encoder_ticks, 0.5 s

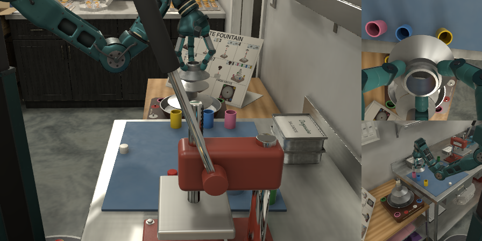R joints -40 43 102 -28 -110 -157, 490 276 1086, 2 -1 -100, -100 2 -2, 46, tips 0 -32 152, 26 15 152, -27 16 152. Torso joints 710. Base. Camera 916 -831 1458, -35 83 -43, 92 39 0
1595,2541,3211,1734,794,259,46,0,-32,152,26,15,152,-27,16,152,710,0,0,2048

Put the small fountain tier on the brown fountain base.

1457,2639,3085,1744,815,280,31,0,-22,149,16,10,148,-15,8,148,710,0,0,2048
